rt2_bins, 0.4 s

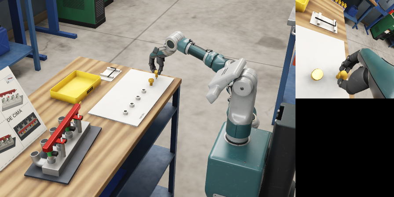R 563 -636 55, 1 0 -100, 89 -46 0, 18, tips 15 29 124, 24 60 125, 6 63 125, -10 40 61, -21 40 55. Base. Camera -79 1056 1053, 32 -78 -54, -92 -38 1

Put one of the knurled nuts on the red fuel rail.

0 137 179 153 127 128 158 249 128 130 127 128 127 128 128 128 128 128 128 127 127 129 126 128 128 128
